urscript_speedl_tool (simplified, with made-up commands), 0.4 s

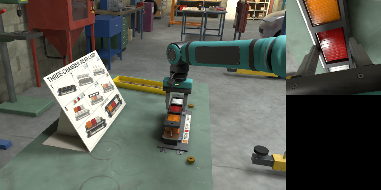R 147 449 944, 0 100 0, -98 0 21, 57. Camera 546, 1 39 92, 100 -3 0

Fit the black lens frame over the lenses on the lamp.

speedl(in_tool([0.000, 0.000, 0.008, 0.00, 0.00, 0.00]), a=5)
rq_move(145)
